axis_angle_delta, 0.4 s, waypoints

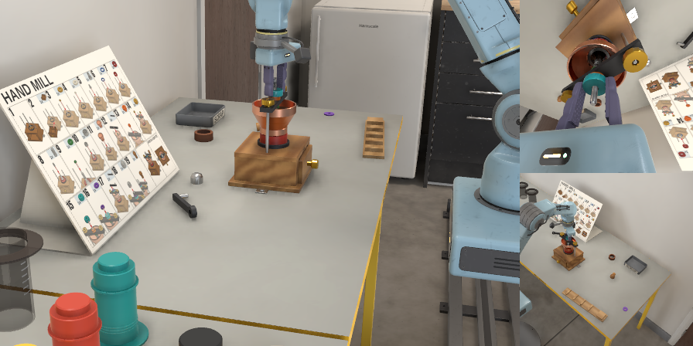R 566 12 953, 0 0 -100, 39 92 0, 31. Base. Camera 230 1432 1312, 23 -91 -35, -97 -25 2

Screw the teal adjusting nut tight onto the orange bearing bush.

position: 1.0 -0.9 0.0; rotation: 0.00 0.00 -1.00 52.0; gripper: 2.5
base: 0.0 0.0 0.0
